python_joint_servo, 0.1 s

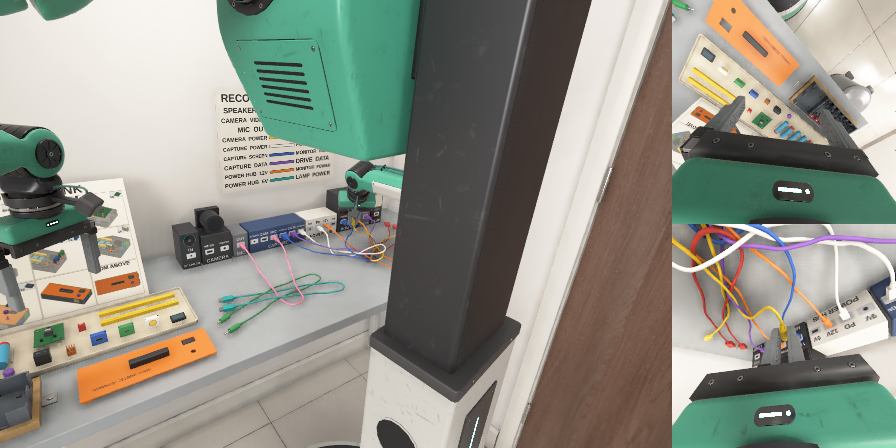R joints -12 21 3 102 -1 -68 47, 460 -458 89, 37 -33 -87, 66 75 -1, 10. L joints 19 68 -52 125 54 -78 77, 368 342 212, 0 0 -100, -41 91 0, 110. Torso joints 841. Base. Camera -291 397 548, 64 -66 -39, -70 -71 5
right.servo_j([-0.211, 0.362, 0.045, 1.772, -0.014, -1.194, 0.821])
right.gripper.move(0.010)
left.servo_j([0.324, 1.191, -0.915, 2.185, 0.934, -1.360, 1.335])
left.gripper.move(0.110)
torso.move(0.841)
base.move(0.000, 0.000, 0.000)

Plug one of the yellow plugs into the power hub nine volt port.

right.servo_j([-0.198, 0.397, -0.024, 1.777, 0.042, -1.150, 0.733])
right.gripper.move(0.000)
